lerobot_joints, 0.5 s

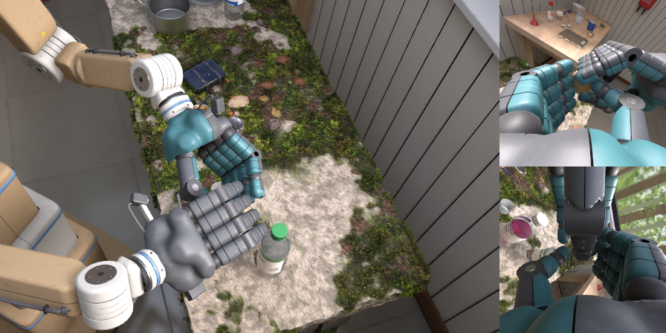R joints 32 -9 75 54 -67 -40, 632 138 309, 32 88 -34, 47 16 87, 45, tips 0 -38 181, 43 33 184, 14 33 184, -14 33 184, -43 33 184. L joints 5 10 113 37 -53 88, 612 165 315, 82 -43 -37, -32 -89 34, 32, tips 0 30 180, 43 -27 184, 14 -27 184, -14 -27 184, -43 -27 184. Torso joints 689. Camera 781 -204 1094, -19 49 -85, 89 45 7
{"right_j1.pos": 31.6, "right_j2.pos": -9.0, "right_j3.pos": 75.3, "right_j4.pos": 54.3, "right_j5.pos": -66.8, "right_j6.pos": -40.0, "right_grip.pos": 29, "right_thumb_x.pos": 0.0, "right_thumb_y.pos": -37.8, "right_thumb_z.pos": 180.5, "right_index_x.pos": 42.7, "right_index_y.pos": 33.2, "right_index_z.pos": 183.7, "right_middle_x.pos": 14.2, "right_middle_y.pos": 33.3, "right_middle_z.pos": 183.7, "right_ring_x.pos": -14.2, "right_ring_y.pos": 33.2, "right_ring_z.pos": 183.7, "right_little_x.pos": -42.7, "right_little_y.pos": 33.2, "right_little_z.pos": 183.7, "left_j1.pos": 5.3, "left_j2.pos": 10.4, "left_j3.pos": 113.5, "left_j4.pos": 37.0, "left_j5.pos": -53.5, "left_j6.pos": 87.6, "left_grip.pos": 20, "left_thumb_x.pos": 0.0, "left_thumb_y.pos": 30.4, "left_thumb_z.pos": 180.3, "left_index_x.pos": 42.7, "left_index_y.pos": -27.2, "left_index_z.pos": 183.6, "left_middle_x.pos": 14.2, "left_middle_y.pos": -27.2, "left_middle_z.pos": 183.6, "left_ring_x.pos": -14.2, "left_ring_y.pos": -27.2, "left_ring_z.pos": 183.6, "left_little_x.pos": -42.7, "left_little_y.pos": -27.2, "left_little_z.pos": 183.6, "t1.pos": 688.9}

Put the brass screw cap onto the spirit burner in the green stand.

{"right_j1.pos": 31.6, "right_j2.pos": -9.0, "right_j3.pos": 75.3, "right_j4.pos": 54.3, "right_j5.pos": -66.8, "right_j6.pos": -39.9, "right_grip.pos": 20, "right_thumb_x.pos": 0.0, "right_thumb_y.pos": -27.9, "right_thumb_z.pos": 178.8, "right_index_x.pos": 42.7, "right_index_y.pos": 29.3, "right_index_z.pos": 182.8, "right_middle_x.pos": 14.2, "right_middle_y.pos": 28.0, "right_middle_z.pos": 182.7, "right_ring_x.pos": -14.2, "right_ring_y.pos": 27.9, "right_ring_z.pos": 182.7, "right_little_x.pos": -42.7, "right_little_y.pos": 29.3, "right_little_z.pos": 182.8, "left_j1.pos": 5.3, "left_j2.pos": 10.8, "left_j3.pos": 113.1, "left_j4.pos": 37.4, "left_j5.pos": -53.0, "left_j6.pos": 87.4, "left_grip.pos": 19, "left_thumb_x.pos": 0.0, "left_thumb_y.pos": 28.5, "left_thumb_z.pos": 180.4, "left_index_x.pos": 42.7, "left_index_y.pos": -25.4, "left_index_z.pos": 183.5, "left_middle_x.pos": 14.2, "left_middle_y.pos": -25.4, "left_middle_z.pos": 183.5, "left_ring_x.pos": -14.2, "left_ring_y.pos": -25.4, "left_ring_z.pos": 183.5, "left_little_x.pos": -42.7, "left_little_y.pos": -25.4, "left_little_z.pos": 183.5, "t1.pos": 688.9}
